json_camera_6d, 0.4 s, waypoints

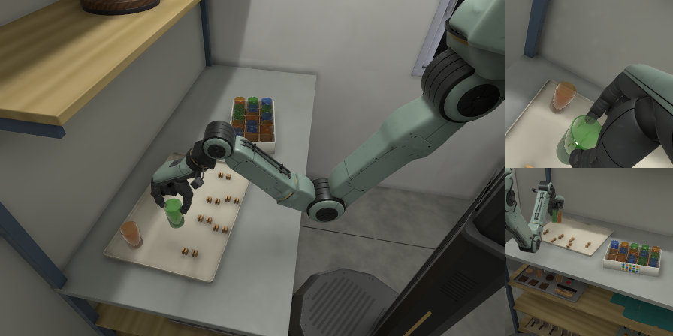R -218 104 840, -8 80 59, -96 -23 18, 25, tips 19 25 148, 20 85 150, 8 53 78, -13 49 71. Base. Camera 817, 1 -72 -69
{"arm": {"position": [-0.218, 0.104, 0.840], "rotation": [-0.277, 0.551, -0.788, -0.958, -0.226, 0.179], "gripper": 0.025, "thumb": [0.019, 0.025, 0.148], "index": [0.020, 0.085, 0.150], "middle": [0.008, 0.053, 0.078], "ring": [-0.013, 0.049, 0.071]}, "base": [0.000, 0.000, 0.000]}

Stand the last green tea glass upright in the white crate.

{"arm": {"position": [-0.172, 0.031, 0.897], "rotation": [-0.362, 0.537, -0.761, -0.929, -0.279, 0.245], "gripper": 0.010, "thumb": [0.020, 0.038, 0.146], "index": [0.022, 0.074, 0.148], "middle": [0.008, 0.054, 0.076], "ring": [-0.013, 0.051, 0.067]}, "base": [0.000, 0.000, 0.000]}
